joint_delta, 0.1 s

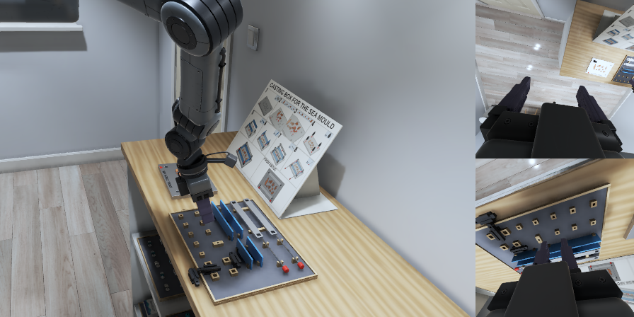R joints 76 59 -138 114 -21 -39 -47, 322 -329 75, 26 -3 -96, 12 99 0, 26. L joints 153 49 -142 106 -83 35 131, 440 374 554, 0 0 -100, 0 -100 0, 94. Torso joints 726. Base. Camera -6 -1152 665, 39 81 -44, 91 -40 8

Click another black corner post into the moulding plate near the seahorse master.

R450602606460409610427500 L500498500499499501500500
